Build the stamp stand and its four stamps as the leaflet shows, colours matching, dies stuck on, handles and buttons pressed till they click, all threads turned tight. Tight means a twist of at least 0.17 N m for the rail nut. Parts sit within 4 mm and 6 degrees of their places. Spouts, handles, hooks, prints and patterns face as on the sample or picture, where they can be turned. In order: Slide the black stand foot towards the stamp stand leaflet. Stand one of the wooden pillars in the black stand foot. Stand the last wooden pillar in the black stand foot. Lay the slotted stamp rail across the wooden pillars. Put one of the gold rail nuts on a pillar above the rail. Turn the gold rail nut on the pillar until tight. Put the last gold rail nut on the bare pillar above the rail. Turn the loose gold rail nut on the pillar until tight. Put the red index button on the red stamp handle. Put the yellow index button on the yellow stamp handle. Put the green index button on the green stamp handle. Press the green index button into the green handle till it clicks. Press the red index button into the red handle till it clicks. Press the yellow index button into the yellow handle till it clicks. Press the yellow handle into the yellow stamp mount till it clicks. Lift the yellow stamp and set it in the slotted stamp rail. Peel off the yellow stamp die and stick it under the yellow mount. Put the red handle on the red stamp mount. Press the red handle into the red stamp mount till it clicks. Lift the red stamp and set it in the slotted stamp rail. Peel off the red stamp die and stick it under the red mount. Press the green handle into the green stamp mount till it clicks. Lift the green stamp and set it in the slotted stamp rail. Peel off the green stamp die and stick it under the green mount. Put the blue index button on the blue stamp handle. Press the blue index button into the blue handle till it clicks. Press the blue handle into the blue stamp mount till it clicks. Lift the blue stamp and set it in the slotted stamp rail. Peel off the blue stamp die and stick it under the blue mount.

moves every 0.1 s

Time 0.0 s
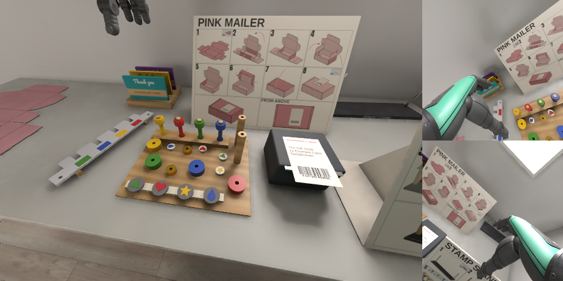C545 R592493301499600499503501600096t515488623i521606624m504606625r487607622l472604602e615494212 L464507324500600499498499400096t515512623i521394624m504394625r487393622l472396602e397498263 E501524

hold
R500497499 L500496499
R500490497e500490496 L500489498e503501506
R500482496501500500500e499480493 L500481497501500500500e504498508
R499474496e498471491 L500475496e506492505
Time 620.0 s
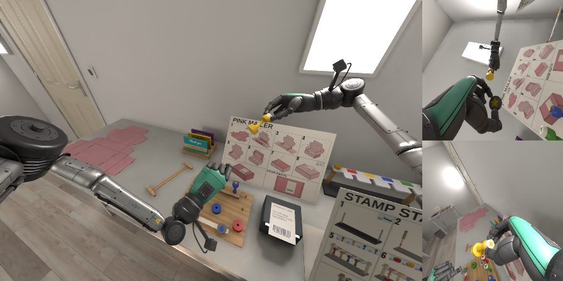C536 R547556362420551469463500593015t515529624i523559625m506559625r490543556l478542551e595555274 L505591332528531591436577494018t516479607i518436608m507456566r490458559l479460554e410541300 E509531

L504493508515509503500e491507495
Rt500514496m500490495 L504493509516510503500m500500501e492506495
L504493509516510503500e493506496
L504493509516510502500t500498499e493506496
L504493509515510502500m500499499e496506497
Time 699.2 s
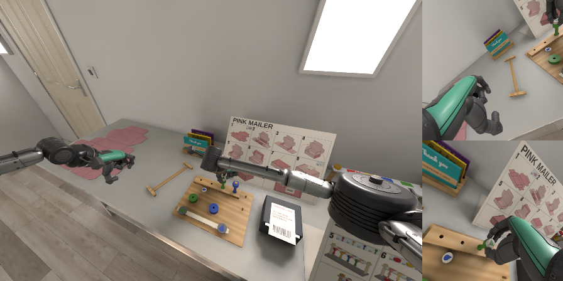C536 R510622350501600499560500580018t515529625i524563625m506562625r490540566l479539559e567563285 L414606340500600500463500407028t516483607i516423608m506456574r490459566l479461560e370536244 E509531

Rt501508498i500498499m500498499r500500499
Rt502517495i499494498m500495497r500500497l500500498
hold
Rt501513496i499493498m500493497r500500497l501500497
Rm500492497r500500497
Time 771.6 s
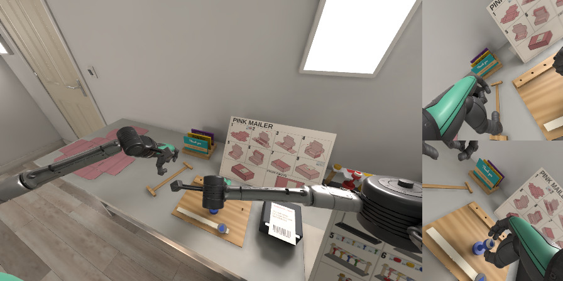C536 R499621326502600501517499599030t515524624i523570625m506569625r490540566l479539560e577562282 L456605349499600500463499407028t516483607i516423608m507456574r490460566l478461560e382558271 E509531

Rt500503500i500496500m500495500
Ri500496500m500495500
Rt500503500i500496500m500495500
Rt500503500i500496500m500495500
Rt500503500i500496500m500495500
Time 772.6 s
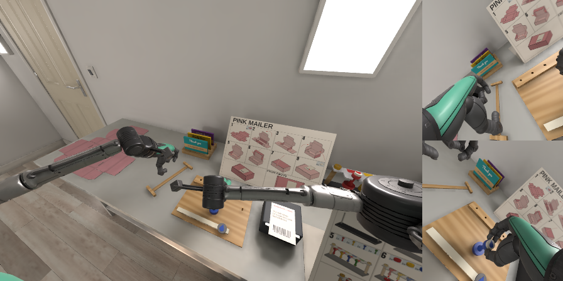C536 R499621326502600501517499599018t515528624i524561625m506560625r490540566l478539560e577562282 L456605349499600500463499407028t516483607i516423608m507456574r490460566l478461560e382558271 E509531

Rt501511497m500495498
Rt501512497i499495498m499493497r500500497l501501497
Rt501513496i499493497m499491496r500500497l501501497
Rr500500497
Rt501514496i499494498m500491496r500500497l500500498
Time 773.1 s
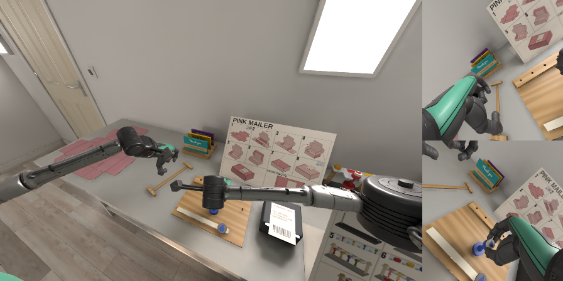C536 R499621326502600501517499599015t515530624i523559624m506560625r491540561l480540555e577562282 L456605349499600500463499407028t516483607i516423608m507456574r490460566l478461560e382558271 E509531

Rr500500497l500500498
R500496500
R500490500t500514496r499501498l500501498
R501480501500500501500e505489502
R504468502499499502500e509484502
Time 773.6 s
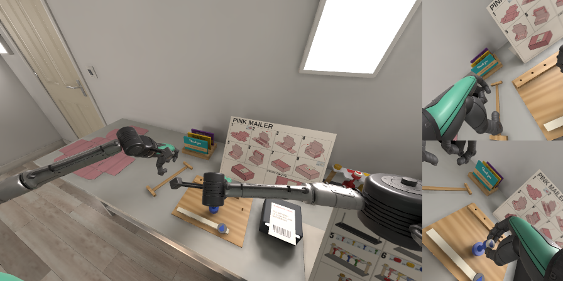C536 R499617326501600501517499599015t515530624i523559625m506560626r490541557l479541552e578560282 L456605349499600500463499407028t516483607i516423608m507456574r490460566l478461560e382558271 E509531

R511459507498499506500i499495499m500490496r500501499l500501499e517481498 L503500498500499500500
R519456514496500510500 L507502494500498500500
R527456519494500514500t501515496r500501499 L516505487500496500500
R531458521494499516500i499494498m499490495r500502499 L526509478500494500500
R532459522494499517500m499489495 L534512472500492500500e511514509
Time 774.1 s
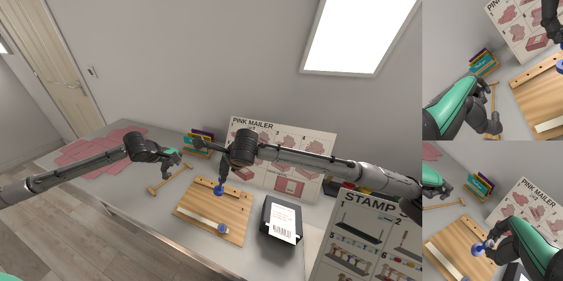C536 R508595333482598493515510598015t515530624i523559625m506560626r490542556l478542551e592552277 L462607344499600500468500405028t516483607i516423608m507456574r490460566l478461560e384561272 E509531

R532459523494500517500t501516496 L538513468500490500500
R531459523493500517500 L540513466500490500500
R531460523493500517500 L541514465500490500500
R531460523494500517500t501516495m500488494 L541514466500490501500
R532460522494500517500i499493498e507491495 L541515466500490501500
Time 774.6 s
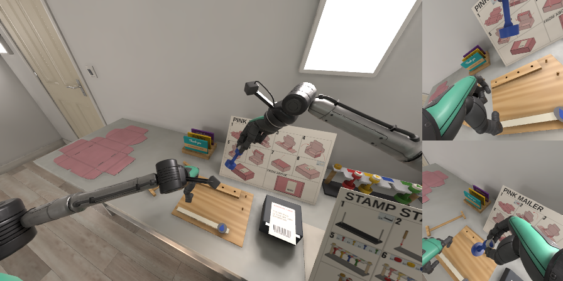C536 R524573344453586482509526596015t515530624i523559625m506560626r490543556l478542551e602548270 L482614326499600500485500401028t516483607i516423608m507456574r490460566l478461560e396574278 E509531

R532460522494499517500t501517495 L541514466500489500500
R531461522493499517500t501518494 L541514465500489500500
R530461522493500517500m499487494 L537515468500491500500
R530461522494500516500i499493497m499487493 L530516474500493500500e536518502
R527465520494500515500t502519494 L520518482500495500500
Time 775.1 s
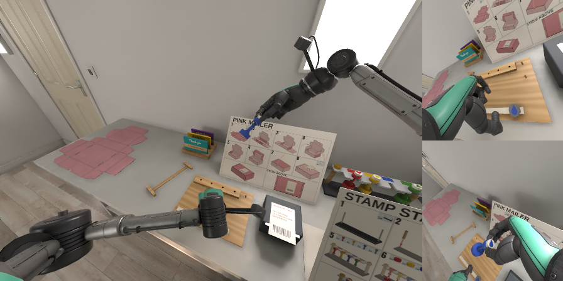C536 R539552356429565472498538592014t515530624i524559625m506560626r490543556l478542551e600544272 L502622310500600500503500400028t516483607i516423608m507456574r490460566l478461560e418588282 E509531

R523470517495500513500m499486493 L511521490500497500500
R517477513496500510500 L505522496
R511484509497500507500 L501517499
R506492504 L500510499
R503497501500500501500 L499504500
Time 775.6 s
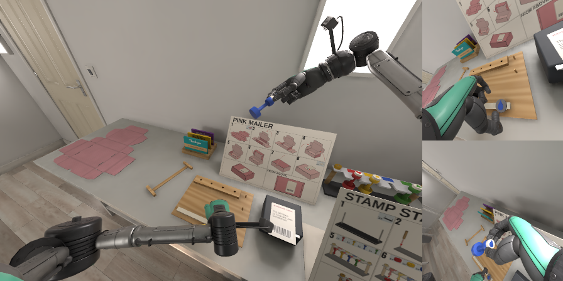C536 R547541362420551468491543590014t515531624i524559625m506560626r490543556l478542551e595539276 L505631307500600500506500400028t516483607i516423608m507456574r490460566l478461560e421591279 E509531

hold
hold
hold
L500500500
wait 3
L500505500
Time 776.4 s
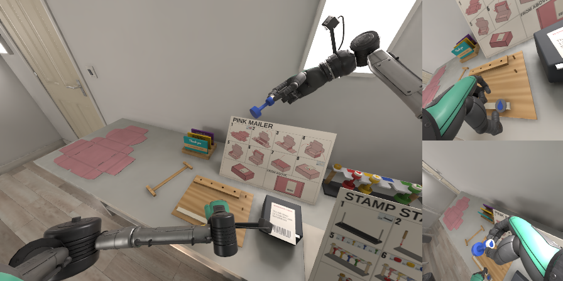C536 R547540362420551468491543590014t515531624i524559625m506560626r490543556l478542551e595539277 L505631307500600500506500400028t516483607i516423608m507456574r490460566l478461560e421591279 E509531

L500510500
L500514499
L500516499
L500514500
L501510500
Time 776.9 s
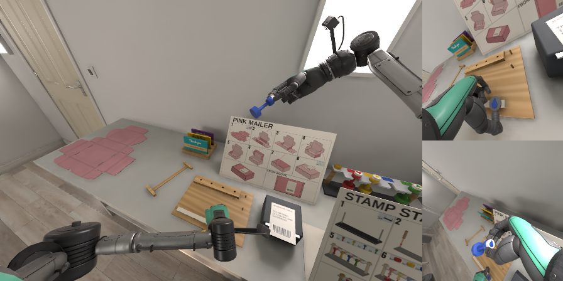C536 R547540362420551468491543590014t515531624i524559625m506560626r490543556l478542551e595539277 L505639307500600500506500400028t516483607i516423608m507456574r490460566l478461560e421593277 E509531

L500506500
hold
hold
hold
Rt501519493m500485492 Lt501495500i501505500
hold
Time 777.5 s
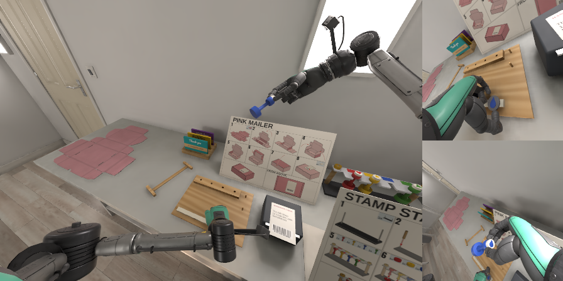C536 R547540362420551468491543590014t515530624i524559625m506560626r490543556l478542551e595539277 L505640307500600500506500400024t516481607i517426608m507456574r490460566l478461560e421593277 E509531

Li501505500
Lt500498500i500505500
Lt500498500i500505500
Lt499503500i500505500
Li501505500
